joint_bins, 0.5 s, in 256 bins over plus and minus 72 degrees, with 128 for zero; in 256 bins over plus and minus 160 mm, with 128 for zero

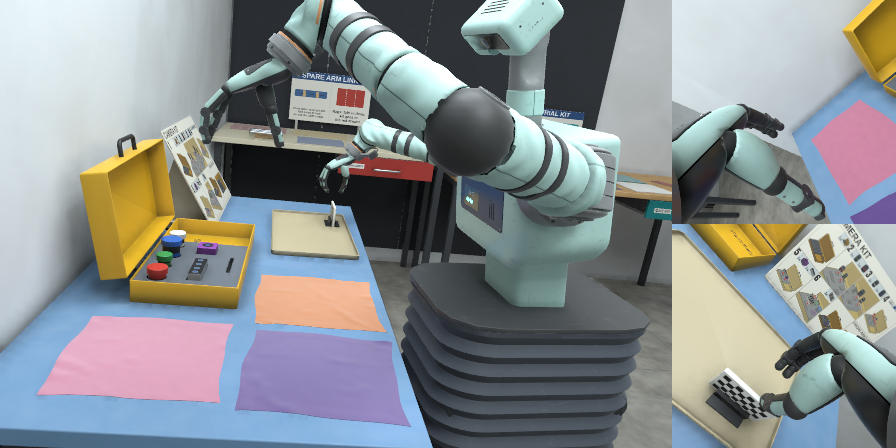R joints -35 64 52 83 117 -77 -14, 248 -696 115, 0 1 -100, 100 -6 0, 30, tips 13 18 104, 18 60 105, 4 60 105. L joints 99 60 -52 99 112 -116 97, 548 153 372, 0 0 -100, -100 0 0, 81, tips 13 10 103, 18 -89 104, 3 -90 105. Torso joints 226. Base. Camera 567 955 488, -19 -94 -28, -98 17 11

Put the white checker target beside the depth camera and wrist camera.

130 126 125 127 126 130 125 95 128 128 128 128 128 128 128 128 128 128 128 128 128 128 128 128 255 128 128 128 128 128 128 128 128 128 128 128 128 128
